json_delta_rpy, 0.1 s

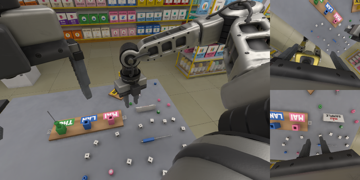R 373 -252 146, 0 0 -100, -16 -99 0, 30. L 278 -22 368, 0 0 -100, 0 -100 0, 110. Base. Camera 106 -53 500, 59 -48 -65, -63 -78 0

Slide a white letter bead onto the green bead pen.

{"right": {"position": {"x": -1.8, "y": 15.2, "z": -16.7}, "rotation": {"roll": -0.3, "pitch": 0.3, "yaw": -1.3}}}
